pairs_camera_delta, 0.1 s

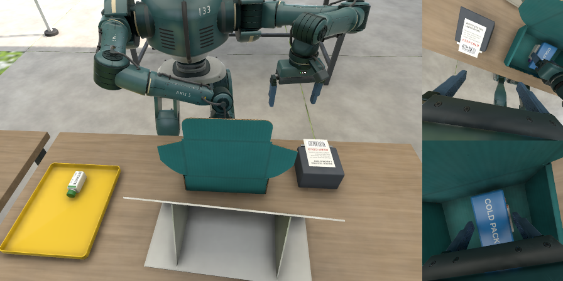R 29 68 870, 0 88 48, -100 -3 7, 85. L 232 -115 784, 3 69 72, -100 7 -3, 110. Base. Camera 731, -3 -69 -72

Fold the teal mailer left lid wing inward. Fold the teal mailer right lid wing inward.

R: position x=+0 y=-8 z=-6 | base forward=+0 left=+0 turn_left=+0.0
